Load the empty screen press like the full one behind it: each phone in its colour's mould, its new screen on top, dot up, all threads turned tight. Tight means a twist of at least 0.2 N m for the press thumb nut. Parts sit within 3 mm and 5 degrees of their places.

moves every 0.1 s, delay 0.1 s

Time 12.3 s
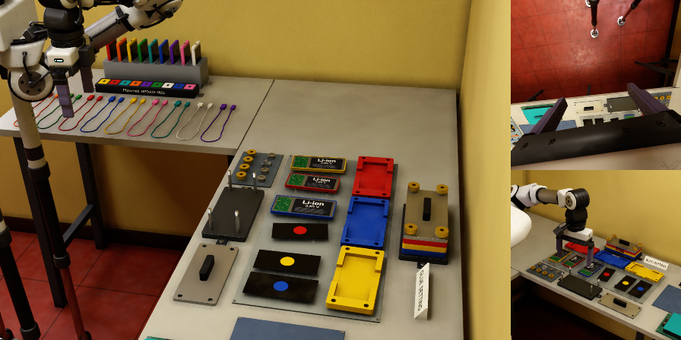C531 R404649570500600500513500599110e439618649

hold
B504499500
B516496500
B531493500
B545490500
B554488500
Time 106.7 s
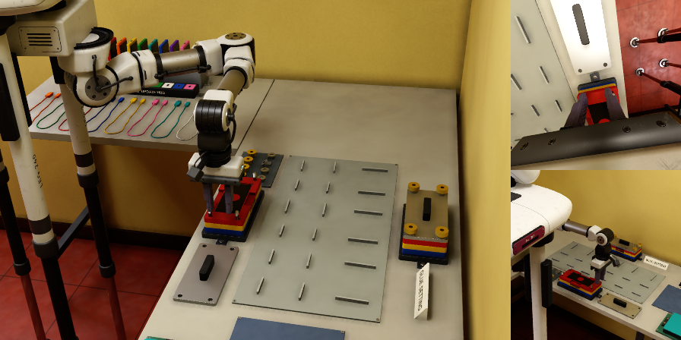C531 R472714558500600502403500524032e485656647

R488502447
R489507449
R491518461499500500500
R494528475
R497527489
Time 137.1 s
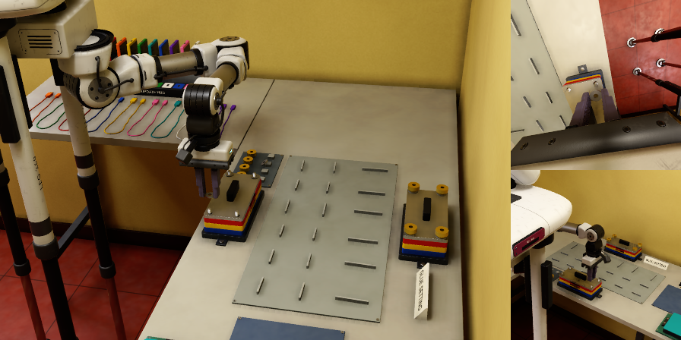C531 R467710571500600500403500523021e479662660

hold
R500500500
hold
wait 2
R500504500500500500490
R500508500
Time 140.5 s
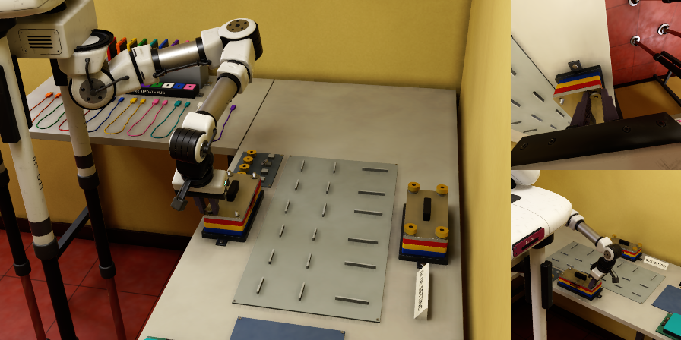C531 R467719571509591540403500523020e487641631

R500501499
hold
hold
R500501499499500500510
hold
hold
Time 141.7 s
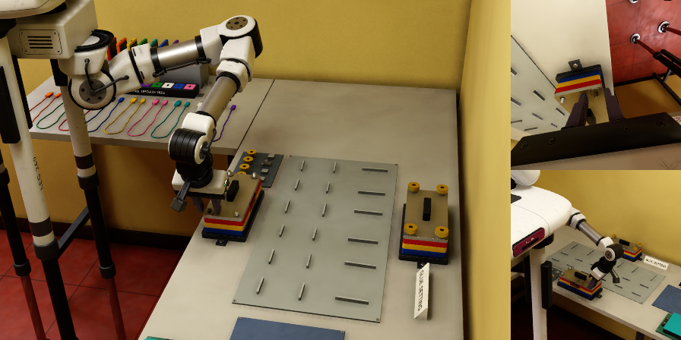C531 R467717571510592539403501522030e486638632

R508481522491485494500
R514487536489480492500
R518495545488478492500
R520500550487477493500
R520501551487477494500
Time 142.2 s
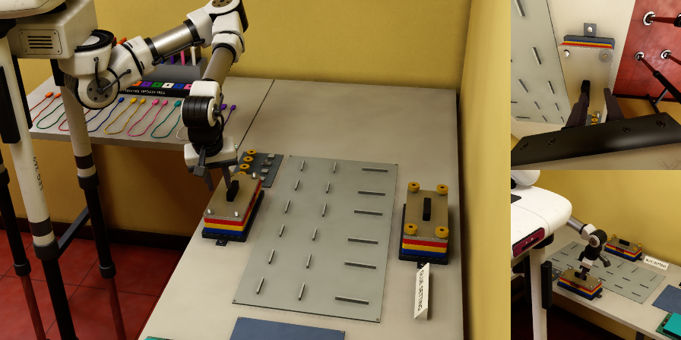C531 R475711589511597524402514487030e473634664

R520500551487477494500
R520500551487477494500e439514564
R519501551487477493500
R519501551487478491500
R519501551488478487500
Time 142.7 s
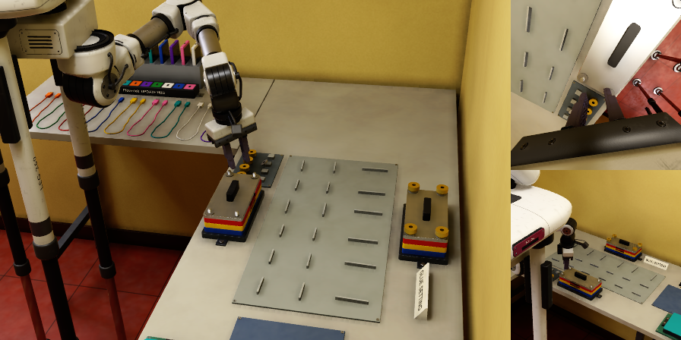C531 R485712616517598505418517445030e442641696

R518502552488477484500
R517503552486477484500
R517505549485478484500
R515513542483478484500
R512523533482479484500
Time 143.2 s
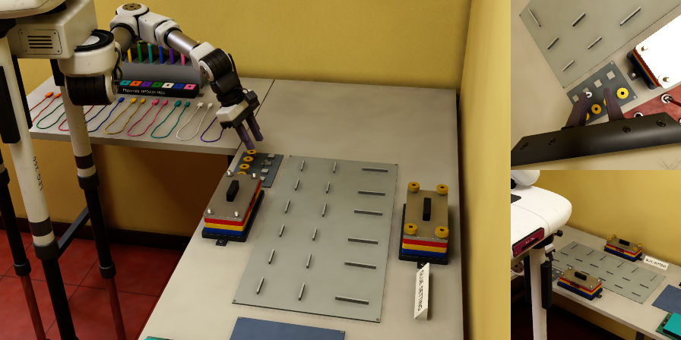C531 R495715642544590492452516414030e403657708

R508531521482481485500
R504534511484484488500
R502528504489490492500
R501519501494495496500
R500509500
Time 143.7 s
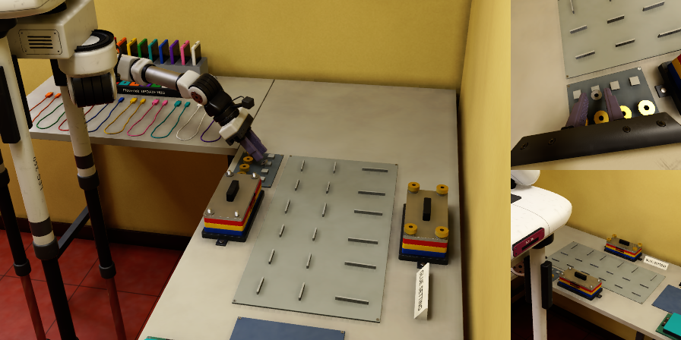C531 R497729648561577484476500403030e383681704

hold
hold
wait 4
R502504500500499500500
R504508500
R505508499
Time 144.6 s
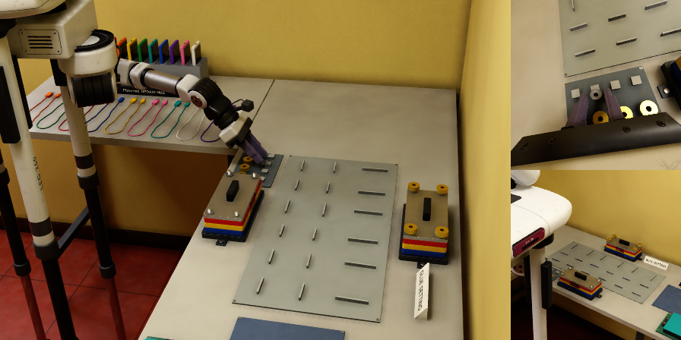C531 R497731648562577485477500403030e384683703

R505506499500500499500
hold
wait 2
R500500500500500500485
hold
hold
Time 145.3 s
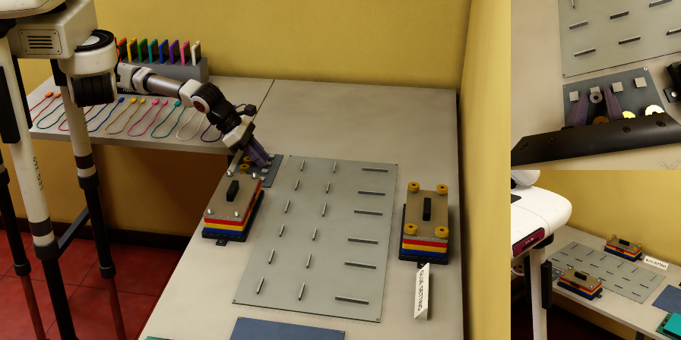C531 R499733648562577485477500403030e384685703

hold
hold
hold
hold
R500500500500500500493
R500500500500500500504
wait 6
R500494500
R500486500502501501500
R499474500507507505500
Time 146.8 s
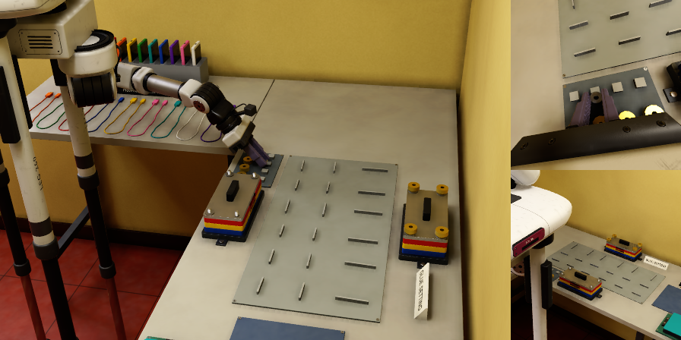C531 R499732648562577485477500403021e385683704

R499465498512513510500
R498462491515518514500
R496465482516521516500
R493474470515523516500
R490484459514523516500
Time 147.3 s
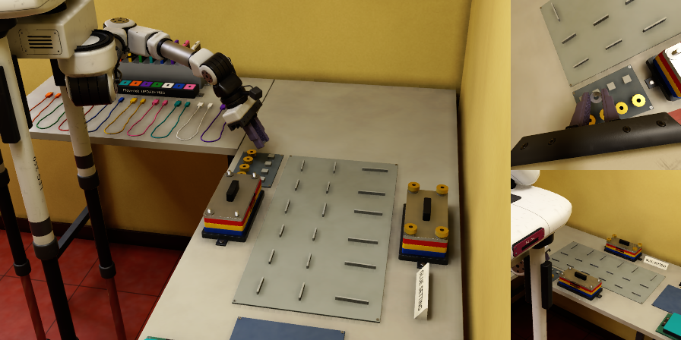C531 R497714643541591490449514415021e408653708

R488494452513523517500
R488498448511524517500
R489500446508524516500
R489500446506524513500
R490500446504525508500
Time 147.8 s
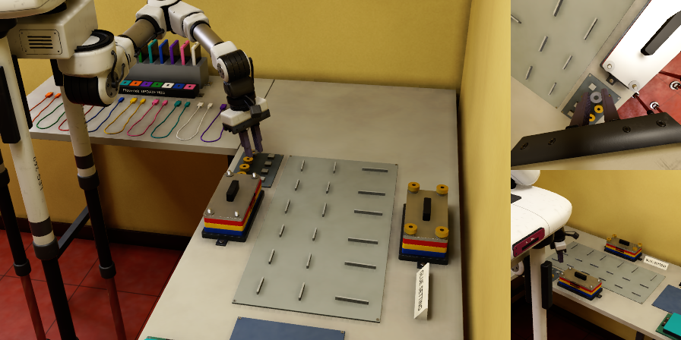C531 R491711616511599498416509447021e444641694

R490499446503525504500e550502466
R491499446501525503500
R492500446501524503500
R492500445501524502500
R492499446500524502500
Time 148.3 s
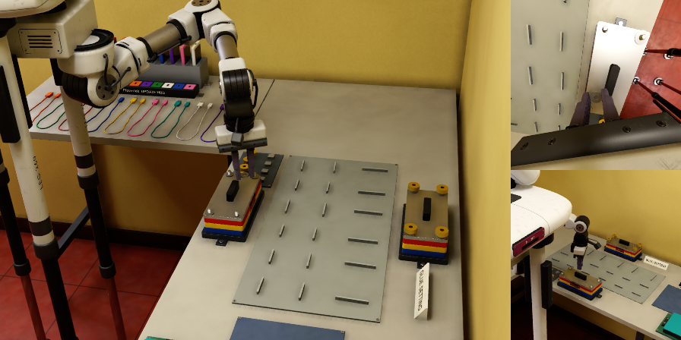C531 R486711588503600500401503489021e469642674

R492500450500523502500
R493501457500520502500
R496505471500513501500
R498508485499507500500
R499507495
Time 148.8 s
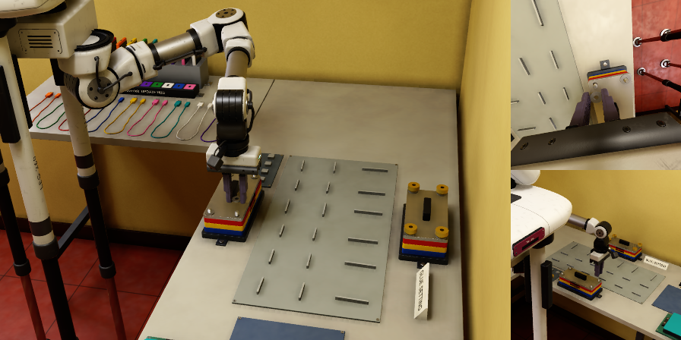C531 R483712567500600500403500522021e480644656

hold
hold
hold
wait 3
R500504500500500500490
R500507500
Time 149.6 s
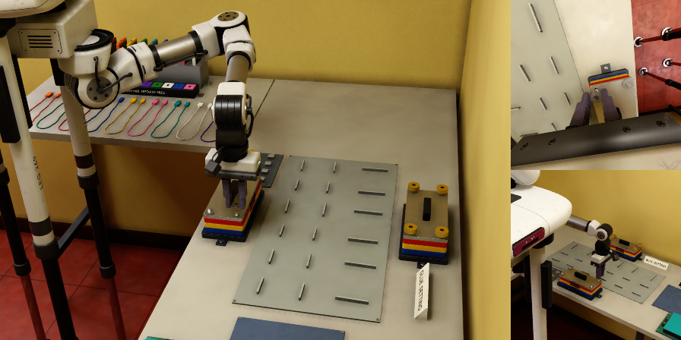C531 R482713566500600500403500524021e480644656

R500509500
R500507500
R500506500
R500505500
R500505500
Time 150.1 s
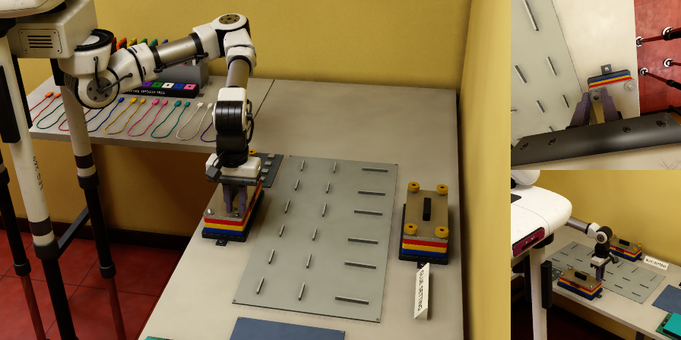C531 R482717566500600500403500524021e480646656

R500505500
R500505500
R500504500
R500504500
R500503500
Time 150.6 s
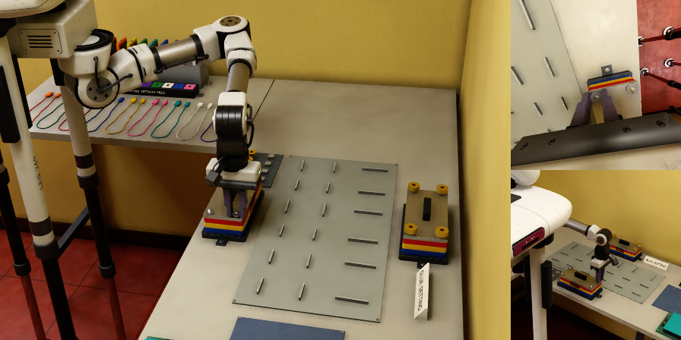C531 R482720566500600500403500524020e480647656

hold
hold
hold
R500501500500500500510
hold
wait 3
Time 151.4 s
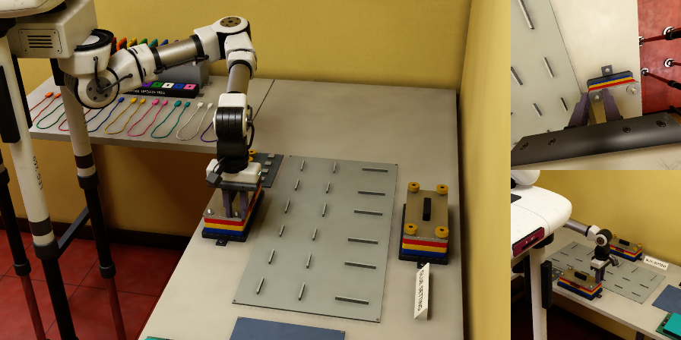C531 R483720566500600500403500524029e480647656

hold
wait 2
R500495500
R500488501500499500507
R500478506500497500500
R500473513500495500500
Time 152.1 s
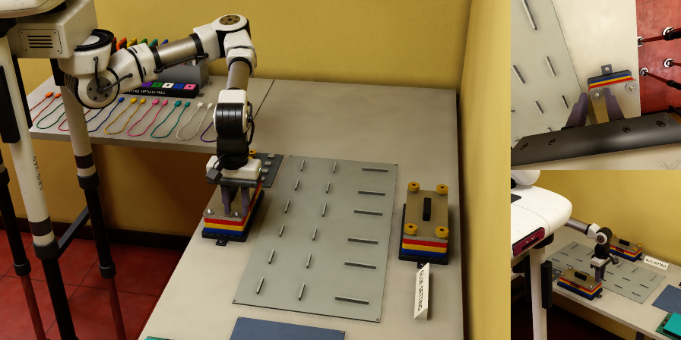C531 R483715567500600500402500522035e479645657

R499480529500494500500
R499492543501494500500
R499499551500493500500
R499501552500493501500e463503547
R499501552500493501500e460505544
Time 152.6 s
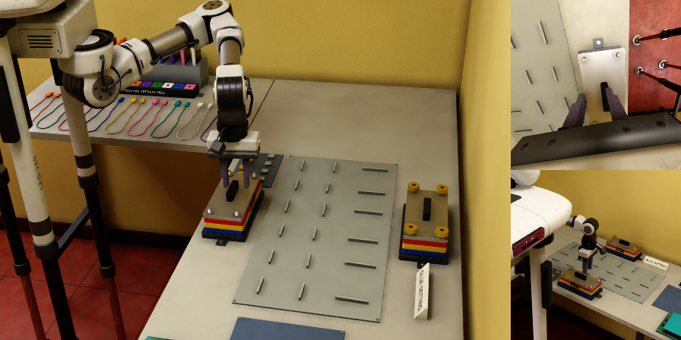C531 R482710588500600499401500510036e466642677

R500500552501494500500
R499500552501494500500
R499500552501493500500
R499502551500493500500
R500505550500493500500
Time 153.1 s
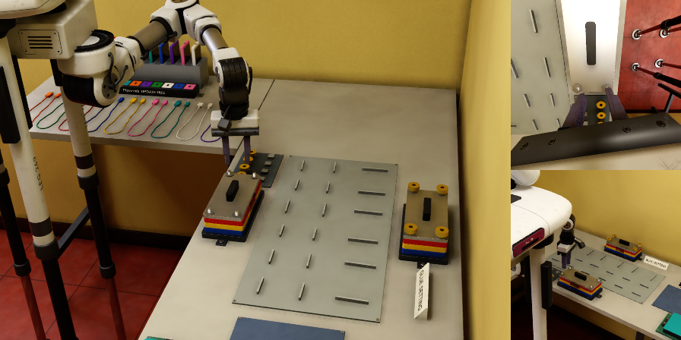C531 R482710615500600500400500499036e442643696

R499515543500492500500
R500525533500492500500
R500534519501493500500
R500535508501495500500
R500528502500497500500
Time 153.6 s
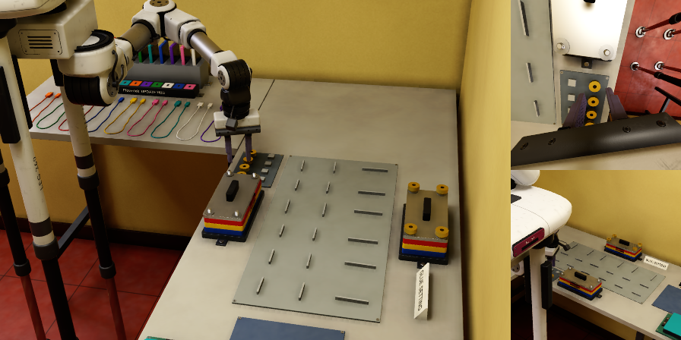C531 R482724630500600500401500486036e430649703

R500518501500498500500
R500508500
hold
hold
R500500500
hold
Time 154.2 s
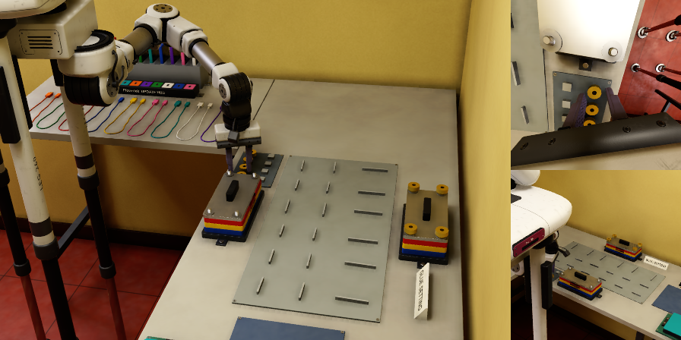C531 R482728630500600500401500485036e431652703

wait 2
R501501500500497500500
R502504500500495500500
R502509500500496500500
R501513500500498500500e502510500
R501512500e501512500
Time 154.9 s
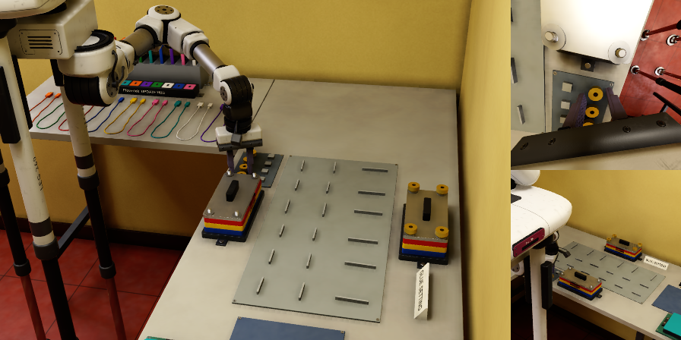C531 R483732630500600500402500479036e431654702

R501508499e500508501
Re501501500
R500500500
hold
R500501500499500500464
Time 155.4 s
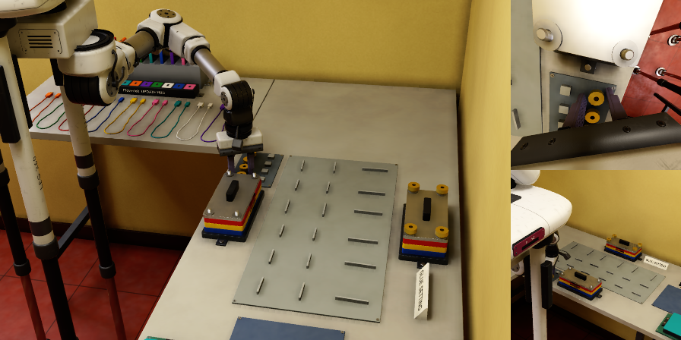C531 R483734630500600500402500479036e432656702

hold
hold
hold
hold
hold
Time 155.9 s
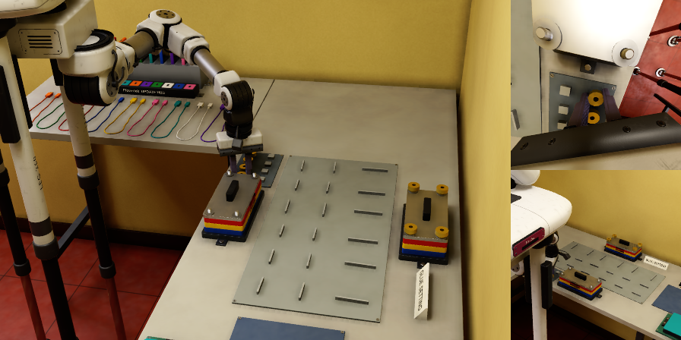C531 R483734630500600499402500479024e431656702

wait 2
R500493500
R500486500501496500500
R500480501501478500500
R499478500500459501500
R499478498500448501500
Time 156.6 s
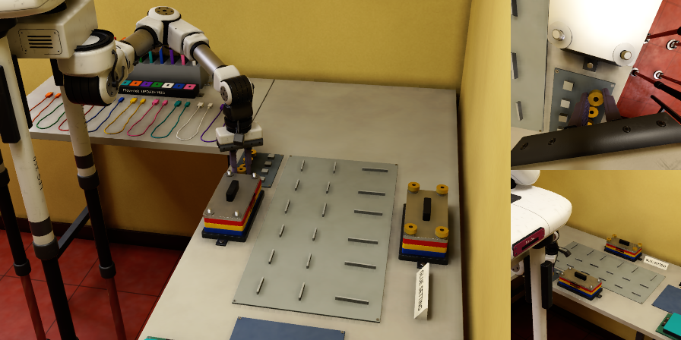C531 R483728630500600500408500460024e431652703

R498479496500446500500
R497481492500446500500e502495499
R496483489500446500500
R496485485500446500500
R494488483500445500500
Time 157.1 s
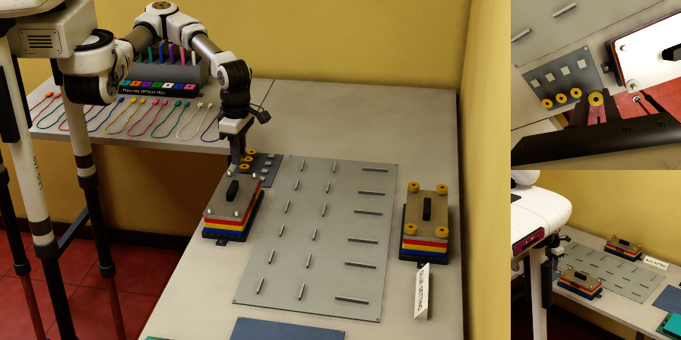C531 R482718627500600500481500402024e433648701

R493489481500445500500
R493490480500445501500
R493490479500446501500
R493492480500446500500
R494498484500445500500e512492492
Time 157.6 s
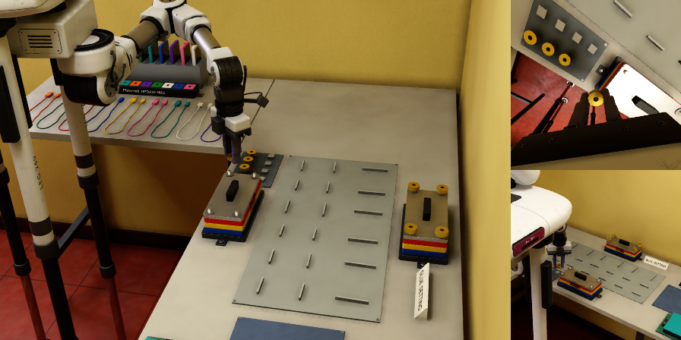C531 R478712616500600500570500429024e440642697

R496504489500448500500e510498494
R498509494500461500500e506501498
R500511498500475500500e503501500
R500508500499488500500
hold
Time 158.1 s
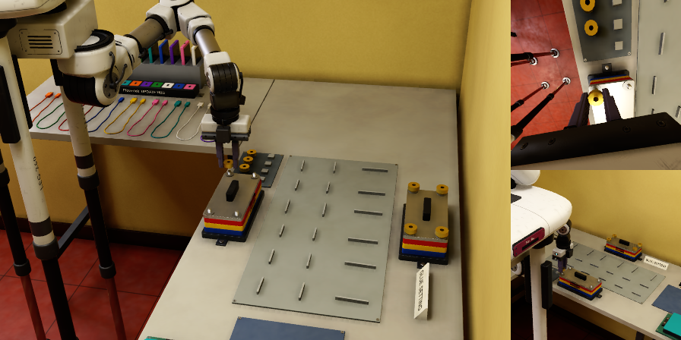C531 R477715612500600500600500491024e443641695

hold
hold
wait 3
R500501499501499500500
R500503499
R500503500
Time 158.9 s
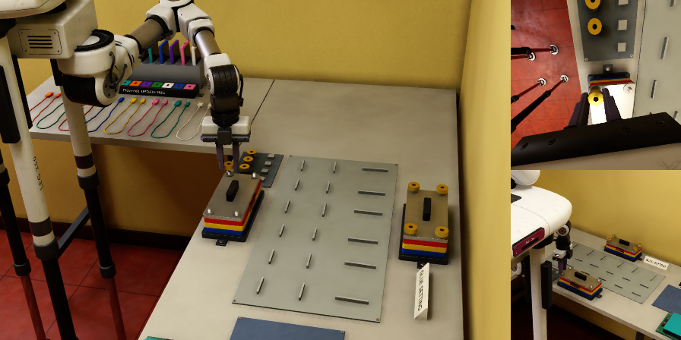C531 R477716612500600500600500492024e444641695

R500503500
R500503500
R500504500
R500505500
R500504500500504500500
